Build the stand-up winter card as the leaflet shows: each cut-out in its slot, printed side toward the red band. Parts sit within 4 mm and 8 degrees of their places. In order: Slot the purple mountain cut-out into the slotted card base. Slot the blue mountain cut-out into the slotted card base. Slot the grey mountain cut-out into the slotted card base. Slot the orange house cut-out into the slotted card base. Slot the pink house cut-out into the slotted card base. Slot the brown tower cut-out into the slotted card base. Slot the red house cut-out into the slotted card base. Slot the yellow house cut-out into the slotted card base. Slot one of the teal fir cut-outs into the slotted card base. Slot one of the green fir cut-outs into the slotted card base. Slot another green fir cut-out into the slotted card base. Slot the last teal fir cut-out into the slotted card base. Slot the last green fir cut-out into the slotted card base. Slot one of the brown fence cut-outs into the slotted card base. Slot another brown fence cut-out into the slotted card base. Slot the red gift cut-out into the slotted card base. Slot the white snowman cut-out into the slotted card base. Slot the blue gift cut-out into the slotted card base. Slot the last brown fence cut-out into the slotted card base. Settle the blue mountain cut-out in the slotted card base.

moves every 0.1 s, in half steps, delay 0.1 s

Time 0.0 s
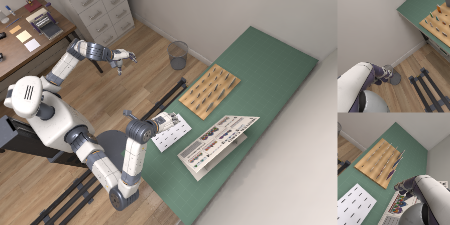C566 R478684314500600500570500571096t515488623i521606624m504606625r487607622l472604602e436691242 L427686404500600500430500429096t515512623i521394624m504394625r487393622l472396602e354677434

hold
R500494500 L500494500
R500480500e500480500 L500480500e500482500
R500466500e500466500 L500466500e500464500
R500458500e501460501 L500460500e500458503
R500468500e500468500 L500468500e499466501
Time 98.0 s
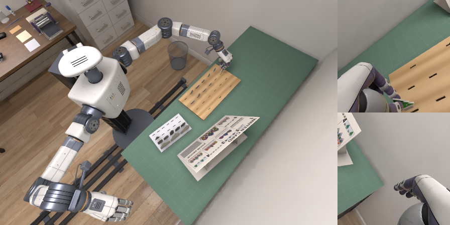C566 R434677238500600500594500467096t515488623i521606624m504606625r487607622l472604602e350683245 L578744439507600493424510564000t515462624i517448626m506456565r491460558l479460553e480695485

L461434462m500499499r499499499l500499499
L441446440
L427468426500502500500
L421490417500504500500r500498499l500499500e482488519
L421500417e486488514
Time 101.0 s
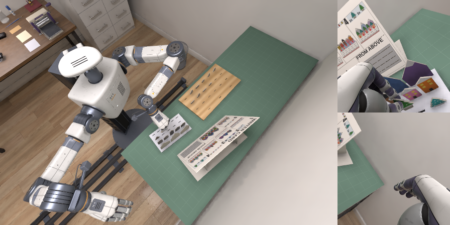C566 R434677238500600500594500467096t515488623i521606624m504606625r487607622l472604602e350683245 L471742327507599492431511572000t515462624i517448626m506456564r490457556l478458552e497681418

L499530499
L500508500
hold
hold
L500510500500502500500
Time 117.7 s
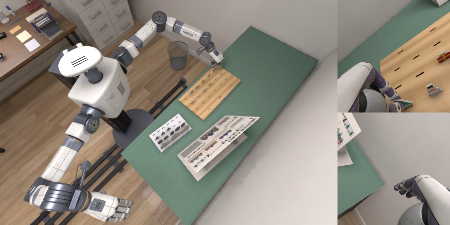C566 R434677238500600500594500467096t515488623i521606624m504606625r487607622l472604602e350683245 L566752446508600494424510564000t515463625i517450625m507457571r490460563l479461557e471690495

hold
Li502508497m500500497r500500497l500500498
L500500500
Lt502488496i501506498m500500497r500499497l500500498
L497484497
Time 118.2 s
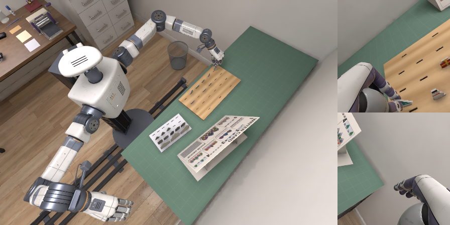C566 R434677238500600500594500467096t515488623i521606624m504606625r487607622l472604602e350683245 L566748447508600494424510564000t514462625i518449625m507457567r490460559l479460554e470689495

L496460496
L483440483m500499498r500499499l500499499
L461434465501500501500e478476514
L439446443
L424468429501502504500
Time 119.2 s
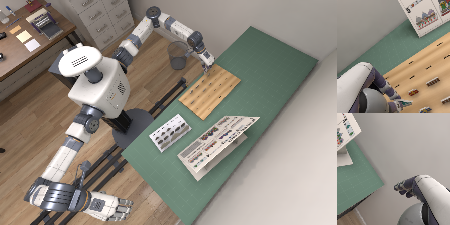C566 R434676238500600500594500467096t515488623i521606624m504606625r487607622l472604602e350683245 L543734424506600495424508565000t515462625i517449625m507456563r490458557l478459552e464686500

L427500412500502503500
L427502412501502504500
L430502412
L430500406
L433500403500502503500e546460444
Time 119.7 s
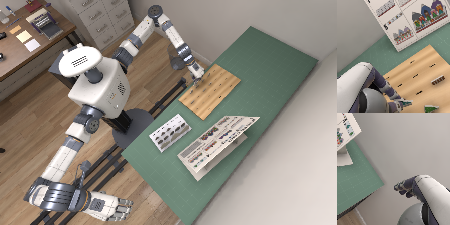C566 R434676238500600500594500467096t515488623i521606624m504606625r487607622l472604602e350683246 L525734403504600496425506566000t515462625i517449625m507456563r490457557l478458552e469680495

L435500403501502504500
L437500404
L438500403501502501500
L441500403501502501500e549460405
L444500400
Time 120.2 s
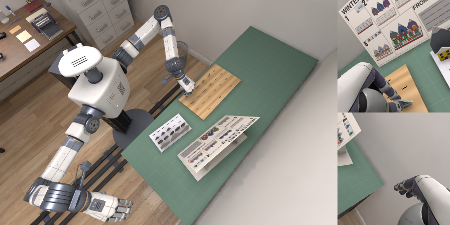C566 R434677238500600500594500467096t515488623i521606624m504606625r487607622l472604602e350683245 L509734379502600497426504567000t515462625i517449625m507456563r490457557l478458552e481671478

L444500397500502503500
L447502397
L448506399501502501500e529478380
L454522404501500501500e523488380
L460546413e522508387
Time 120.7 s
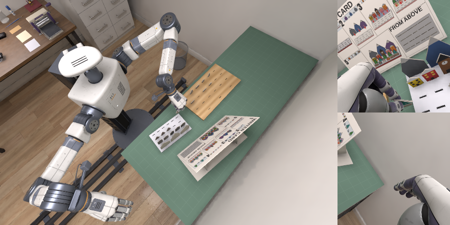C566 R434677238500600500594500467096t515488623i521606624m504606625r487607622l472604602e350683245 L495735354501600498427502568000t515462625i517449625m507456563r490457557l478458552e491664451

L473566437
L484570465500502500500
L494556489
L499528499
hold
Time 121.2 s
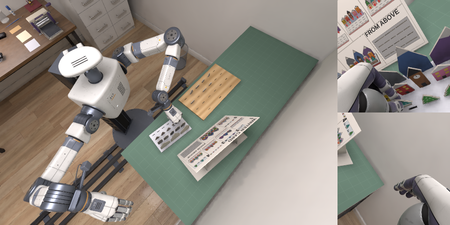C566 R434677238500600500594500467096t515488623i521606624m504606625r487607622l472604602e350683245 L489748340500600500427500568000t515462625i517449625m507456563r490457557l478458552e495670432

hold
hold
L499510501499496499500
L499520501499494499500
L497522503
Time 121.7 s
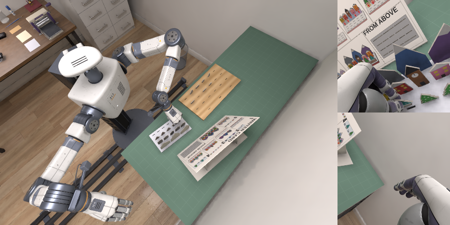C566 R434677238500600500594500467096t515488623i521606624m504606625r487607622l472604602e350683245 L489750340501600499427501568000t515462625i517449626m507456563r490457557l478458552e496671431

L500516500
L503512500
L506512500
L504512501e500500497
L500514500
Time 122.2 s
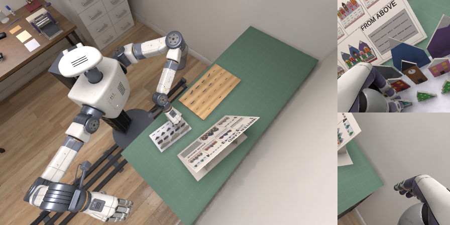C566 R434677238500600500594500467096t515488623i521606624m504606625r487607622l472604602e350683245 L489754340501600499425502567000t515461625i517449626m507456563r490457557l478458552e497674430

hold
hold
hold
L500502503487500490500
L499502504479500482500t502490497i500504499
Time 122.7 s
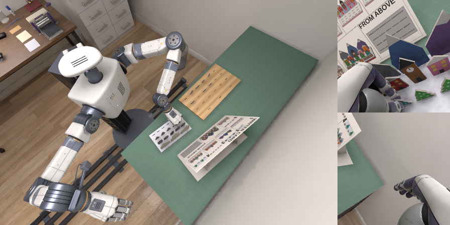C566 R434677238500600500594500467096t515488623i521606624m504606625r487607622l472604602e350683245 L489756340501600499425502567000t515461625i517449626m507456563r490457557l478458552e497674430

L496504504481500485500t501497499i500501500
L499504501490500493500t500501500i500499500
Lt500504500i500498501
Lt500505500i499495501
Lt500507499i498488500m500501505r500500503l500501501
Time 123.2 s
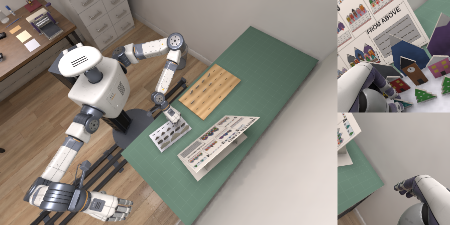C566 R434677238500600500594500467096t515488623i521606624m504606625r487607622l472604602e350683245 L489756340510599487426516565000t515464625i517448626m507456563r490457557l478458552e498679433

Lt500504499i498492499m500501507r500502506l501503503
Lt500501499i499496499r500501504l500501503
Lt500498500m500500502r500500503l501502504
L501486501m500500502r500500502l501500505
L501462504m500500502
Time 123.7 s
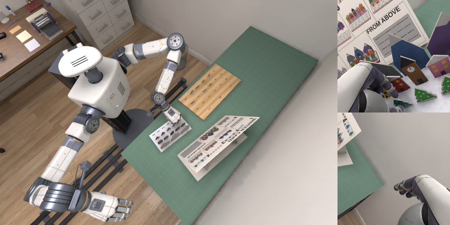C566 R434677238500600500594500467096t515488623i521606624m504606625r487607622l472604602e350683245 L489756340510599487426516566005t515468624i515439626m507457570r490458562l478460555e498679433

L510440521r500500502l500500502e486452534
L523434545501500501500m500500502r500500502l500500501
L539446572501498501500m500500502
L548468589503498503500r500501501
L553488597504498501500r500501501e467494613
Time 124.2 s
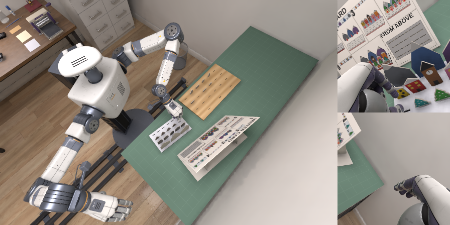C566 R434677238500600500594500467096t515488623i521606624m504606625r487607622l472604602e350684245 L493744348510599488426515565004t515467625i515439626m507457573r490459565l478461559e494670445

L553496597504498501500e461500611
L552498599e454506609
L552500599503498503500
L552500599e449530598
L555500598504498501500e447542594
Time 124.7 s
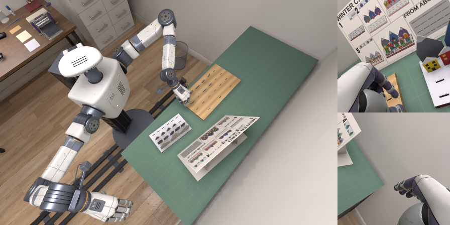C566 R434677238500600500594500467096t515488623i521606624m504606625r487607622l472604602e350683245 L506742372508599490425513565004t515467625i515439626m507457574r490460566l478461559e485671473

L552500599
L555500598504498501500e443548578
L546506584
L535518565
L519522538
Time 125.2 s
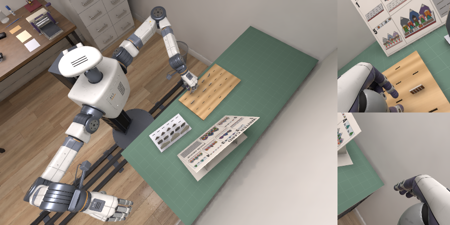C566 R434676238500600500594500467096t515488623i521606624m504606625r487607622l472604602e350684245 L519742396507599493424510564004t515467625i515439626m507457574r490460566l478461559e471682493

hold
hold
hold
L500500500
L500504500
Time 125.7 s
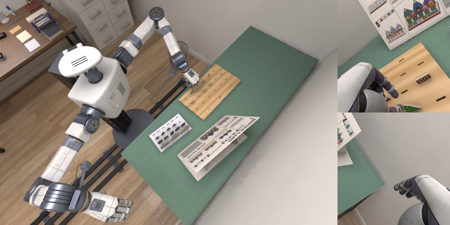C566 R434677238500600500594500467096t515488623i521606624m504606625r487607622l472604602e350683245 L521745401507600493424510564004t515467625i515439626m507457574r490460566l478461559e468684496

L501518499
L501534499
L500540500
L500534500t500494500i500505500
L500524500
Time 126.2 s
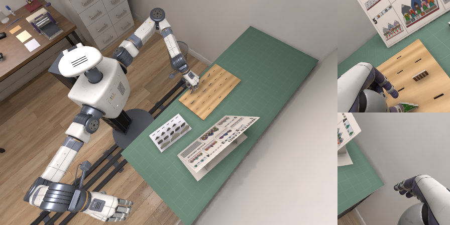C566 R434677238500600500594500467096t515488623i521606624m504606625r487607622l472604602e350683245 L521750401507600493424510564004t515467625i515439626m507457574r490460566l478461559e470686495

L500516500t500494500i501506500
L500508500t500494500i501506500
Lt500498499i500504499
Lt501494498i501507498m500500499r500500499l500500499
Lt501492497i502509496m500500497r500500497l501500497
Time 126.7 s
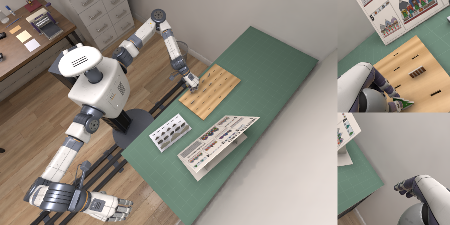C566 R434677238500600500594500467096t515488623i521606624m504606625r487607622l472604602e350683245 L521754401507600493424510564000t515460625i516445627m507457574r490460566l478461559e470687495

L500492500t501489496i501505497
L500482500t501490497i501503498m500500497r500500497
L500464497i500503498m500500497r500500497l501500498
L499454499i500503498m500500497l501500498e494480500
L500464500e494486503
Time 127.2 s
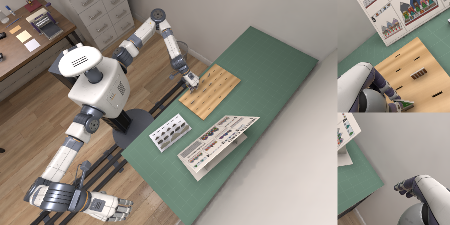C566 R434677238500600500594500467096t515488623i521606624m504606625r487607622l472604602e350683245 L521751401507599493424510564000t515462625i517449625m507457570r490460562l479461556e470686495

Li501503498m500500497r500499497l500500498e499492499
hold
hold
Lt502490497i500503498m500499498r500499498l500499498
L496494493
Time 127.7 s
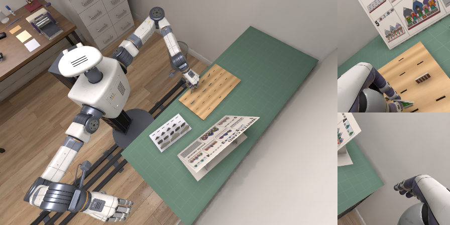C566 R434677238500600500594500467096t515488623i521606624m504606625r487607622l472604602e350683245 L521746401507600493424510564000t515462625i517449625m507457566r490459559l479461554e469684496

L491482480501500501500
L483480455
L471486427503502503500i501502498m500500499r500499499l500499499
L462498410503504503500
L459500404503504503500e560468419
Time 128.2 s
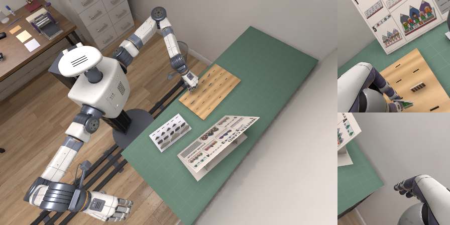C566 R434676238500600500594500467096t515488623i521606624m504606625r487607622l472604602e350683245 L518743393506600494424508564000t515462625i517449625m507456564r490458557l478460552e474681490

L459500404503504503500e557468410
L458500403503504503500e554470405
L458500403503504503500e549476402
L461500403503504503500e543480399
L461500403503504503500e537484399
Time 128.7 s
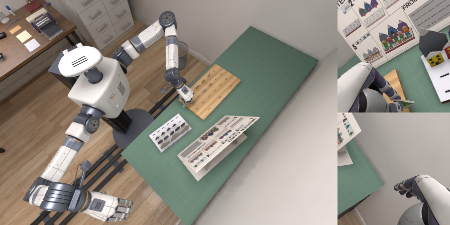C566 R434676238500600500594500467096t515488623i521606624m504606625r487607622l472604602e350683245 L507743369504600497426505567000t515462625i517449625m507456563r490458556l478459551e488674468

L459500404500504503500e529486396
L465510418500504503500
L477526444
L488530472500502500500
L496518490t503489496i500502498
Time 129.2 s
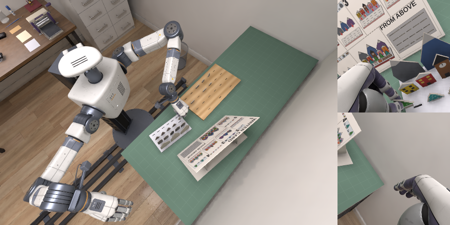C566 R434677238500600500594500467096t515488623i521606624m504606625r487607622l472604602e350683245 L499745348501600498428502569000t515462625i517449625m507456563r490458556l478459551e495672445

hold
hold
hold
L499512501503502500500
L497522503503506500500
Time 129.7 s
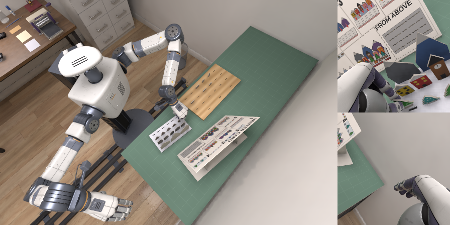C566 R434677238500600500594500467096t515488623i521606624m504606625r487607622l472604602e350683245 L498748347502600498428502570000t515462625i517449625m507456563r490458556l478459551e496674443

L497522503
L500514500
L503510500
L504512499
L503514500
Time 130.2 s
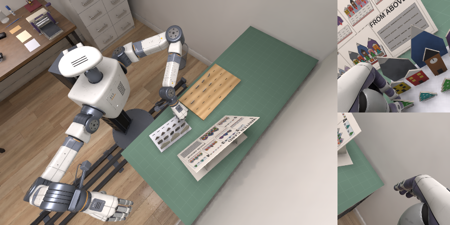C566 R434677238500600500594500467096t515488623i521606624m504606625r487607622l472604602e350683245 L498752347502600499430502572000t515462625i517449625m507456563r490458556l478459551e496676443

L500514500
hold
L499504499
hold
L500500500
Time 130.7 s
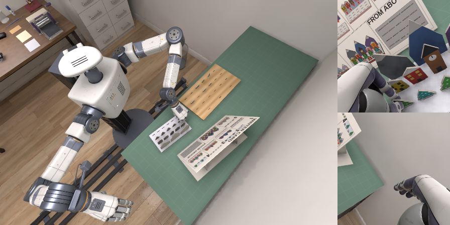C566 R434677238500600500594500467096t515488623i521606624m504606625r487607622l472604602e350683245 L498754347502600499430502572000t515462625i517449625m507456563r490458556l478459551e497678442

hold
L499500501496500496500
L497502503486500489500
L497502503484500487500t501494499i500501500
L500502503489500492500t500499500i500499500e500510514
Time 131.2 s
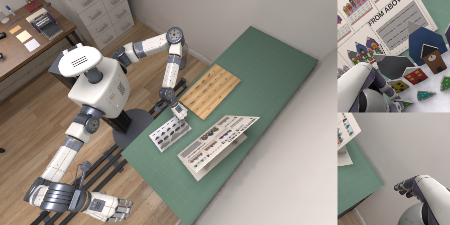C566 R434677238500600500594500467096t515488623i521606624m504606625r487607622l472604602e350683245 L498754347505600496430506571000t515462625i517449625m507456563r490458556l478459551e497679444

Lt500502500i500498501
Lt500504500i499496501
Lt500508499i498488500m500501503r500501502l500501501
L500502500t500508499i498487500m500500506r500501504l501503503
Lt500503500i499493499m500501504l501502505
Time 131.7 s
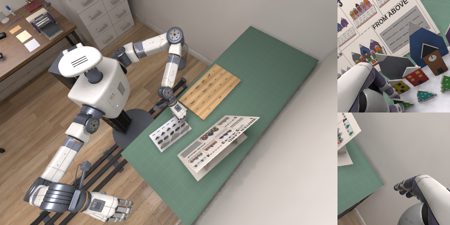C566 R434677238500600500594500467096t515488623i521606624m504606625r487607622l472604602e350683245 L498754347508599491431513571001t515466625i516445626m507456564r490458557l478459551e497681445

L500496500t500498500i500499500m499500506r500501507
L500476500t500496500m499500505r500501505
L499452499i500502500m500500505r500501505l500499503
L496426493501500501500
L490414482l500500502e484438487
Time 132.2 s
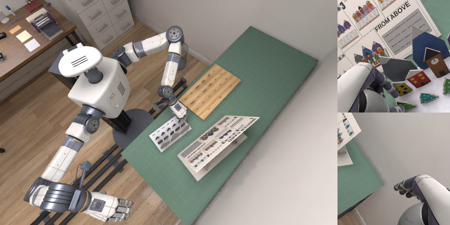C566 R434677238500600500594500467096t515488623i521606624m504606625r487607622l472604602e350683245 L498750347508599491431513571004t515467624i516439626m506456573r490460565l479461557e496678446

L477428455506502503500l500500502
L463450430509504506500
L454470413509506508500
L454482413509506508500e493478401
L463502432e494490418
